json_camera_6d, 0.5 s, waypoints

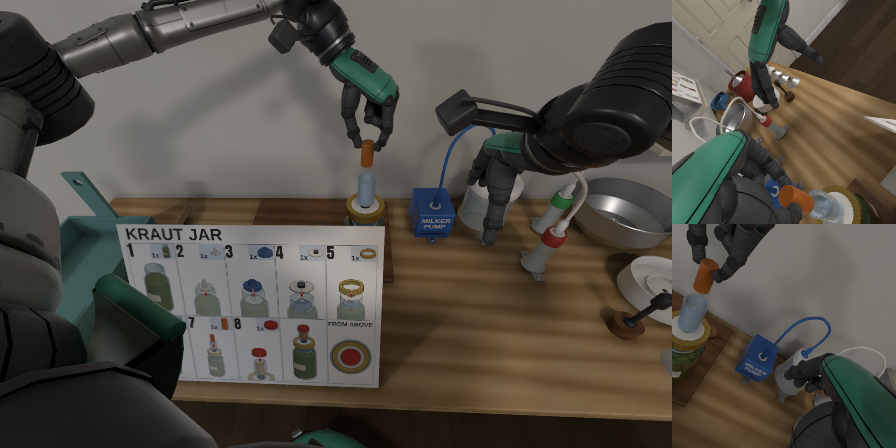R 205 -27 400, 4 69 73, 19 -72 67, 96, tips 15 -12 123, 21 106 124, 4 106 125, -13 107 121, -28 104 102. L 54 -137 481, 3 69 73, -95 -22 24, 8, tips 15 -31 124, 15 -63 125, 7 -45 63, -10 -43 56, -22 -42 51. Base. Head 30 42. Camera 577, -3 -70 -72
{"right": {"position": [0.205, -0.027, 0.400], "rotation": [-0.981, -0.109, 0.160, 0.189, -0.720, 0.668], "gripper": 0.096, "thumb": [0.015, -0.012, 0.123], "index": [0.021, 0.106, 0.124], "middle": [0.004, 0.106, 0.125], "ring": [-0.013, 0.107, 0.121], "little": [-0.028, 0.104, 0.102]}, "left": {"position": [0.054, -0.137, 0.481], "rotation": [-0.324, 0.693, -0.644, -0.945, -0.215, 0.244], "gripper": 0.008, "thumb": [0.015, -0.031, 0.124], "index": [0.015, -0.063, 0.125], "middle": [0.007, -0.045, 0.063], "ring": [-0.010, -0.043, 0.056], "little": [-0.022, -0.042, 0.051]}, "base": [0.000, 0.000, 0.000], "head": [0.519, 0.741]}

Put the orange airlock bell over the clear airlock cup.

{"right": {"position": [0.206, -0.027, 0.400], "rotation": [-0.981, -0.109, 0.161, 0.189, -0.720, 0.667], "gripper": 0.096, "thumb": [0.015, -0.013, 0.123], "index": [0.021, 0.106, 0.124], "middle": [0.004, 0.106, 0.125], "ring": [-0.013, 0.107, 0.122], "little": [-0.027, 0.104, 0.103]}, "left": {"position": [0.053, -0.127, 0.484], "rotation": [-0.326, 0.687, -0.649, -0.945, -0.214, 0.247], "gripper": 0.000, "thumb": [0.016, -0.040, 0.122], "index": [0.016, -0.055, 0.122], "middle": [0.007, -0.045, 0.063], "ring": [-0.010, -0.043, 0.056], "little": [-0.021, -0.041, 0.051]}, "base": [0.000, 0.000, 0.000], "head": [0.519, 0.740]}
